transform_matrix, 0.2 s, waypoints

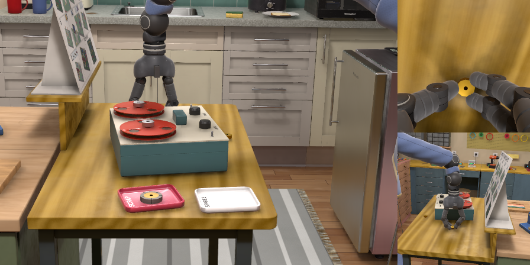R 797 -257 22, 0 0 -100, -92 -40 0, 11, tips 0 -18 176, 15 17 178, -15 14 177. Base. Camera 355 1443 512, 18 -94 -29, -98 -19 2
matrix: 0.396 -0.918 0.000 0.797 -0.918 -0.396 -0.001 -0.257 0.001 0.000 -1.000 0.022; gripper: 0.011; thumb: 0.000 -0.018 0.176; index: 0.015 0.017 0.178; middle: -0.015 0.014 0.177
base: 0.000 0.000 0.000

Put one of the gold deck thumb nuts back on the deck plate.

matrix: 0.396 -0.918 -0.001 0.798 -0.918 -0.396 -0.001 -0.258 0.001 0.001 -1.000 0.047; gripper: 0.000; thumb: 0.000 -0.008 0.172; index: 0.015 0.008 0.175; middle: -0.015 0.008 0.175
